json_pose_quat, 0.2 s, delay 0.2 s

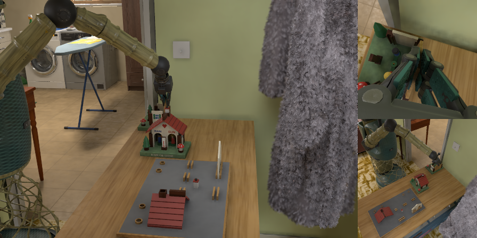R 790 262 926, 7 53 -85, 99 -14 0, 5. Camera 901 -1570 1469, -3 94 -33, 100 2 -2
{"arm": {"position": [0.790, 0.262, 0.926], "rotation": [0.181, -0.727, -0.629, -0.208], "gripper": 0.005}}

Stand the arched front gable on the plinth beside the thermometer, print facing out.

{"arm": {"position": [0.789, 0.262, 0.927], "gripper": 0.020}}
